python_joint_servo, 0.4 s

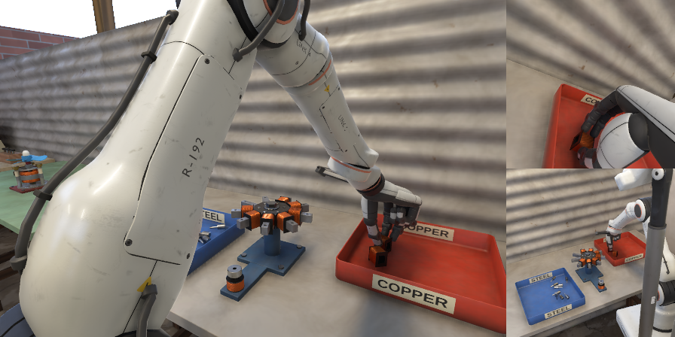R joints -3 27 102 -68 18 72, 767 2 47, 14 -4 -99, 95 -28 14, 27, tips 21 40 176, 34 89 178, 9 90 178, -14 60 80, -31 60 72. Torso joints 519. Base. Camera 33 -207 414, 71 66 -24, 67 -74 -3
arm.servo_j([-0.057, 0.474, 1.780, -1.182, 0.320, 1.254])
arm.gripper.move(0.027)
arm.move_thumb(0.021, 0.040, 0.176)
arm.move_index(0.034, 0.089, 0.178)
arm.move_middle(0.009, 0.090, 0.178)
arm.move_ring(-0.014, 0.060, 0.080)
arm.move_little(-0.031, 0.060, 0.072)
torso.move(0.519)
base.move(0.000, 0.000, 0.000)

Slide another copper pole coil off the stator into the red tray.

arm.servo_j([-0.058, 0.475, 1.781, -1.188, 0.321, 1.259])
arm.gripper.move(0.035)
arm.move_thumb(0.020, 0.037, 0.177)
arm.move_index(0.034, 0.094, 0.178)
arm.move_middle(0.009, 0.094, 0.178)
arm.move_ring(-0.014, 0.059, 0.081)
arm.move_little(-0.031, 0.059, 0.073)
